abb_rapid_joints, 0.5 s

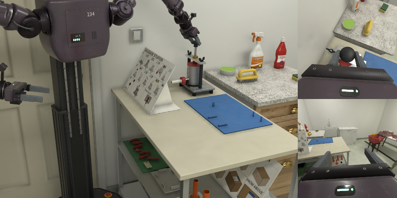R joints -14 118 -62 124 63 41 -113, 340 -282 336, 54 83 -14, 84 -53 12, 110. L joints 30 141 -101 101 -14 -4 -18, 3 796 309, -3 62 -78, 100 5 0, 46. Torso joints 909. Base. Camera 1532 -673 821, -74 54 -39, 59 81 0
T_ROB_R: MoveAbsJ [-14.3,118.1,-62.3,124.1,63.0,40.7,-112.6], vmax, fine, tool0;
T_ROB_R: g_MoveTo 110.0;
T_ROB_L: MoveAbsJ [30.0,140.9,-101.4,101.2,-13.5,-4.0,-18.3], vmax, fine, tool0;
T_ROB_L: g_MoveTo 46.2;
Set_torso [908.6];
Set_base [0.0,0.0,0.0];

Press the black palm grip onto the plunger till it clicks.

T_ROB_R: MoveAbsJ [-14.3,118.4,-62.2,124.6,62.8,40.4,-112.9], vmax, fine, tool0;
T_ROB_L: MoveAbsJ [31.1,137.1,-103.3,98.5,-12.6,-4.9,-18.2], vmax, fine, tool0;
T_ROB_L: g_MoveTo 38.2;
Set_base [0.0,-0.1,0.0];
